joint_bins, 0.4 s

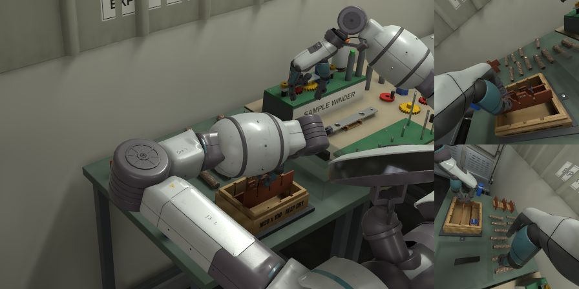R joints 126 64 -59 89 108 -87 -30, 756 -388 252, 1 0 -100, 51 86 0, 34, tips 22 21 153, 22 95 155, 8 55 93. L joints 144 17 -93 120 66 -100 113, 634 -119 130, 9 -1 -100, -98 -20 -8, 0, tips 21 -47 153, 25 -66 155, 9 -56 79. Torso joints 243. Base. Camera -321 857 1126, 64 -54 -55, -63 -78 3

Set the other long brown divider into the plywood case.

128 128 128 128 128 128 128 72 128 128 128 128 128 128 128 128 128 123 129 121 131 121 133 134 0 128 128 128 128 128 128 128 128 128 127 128 128 128
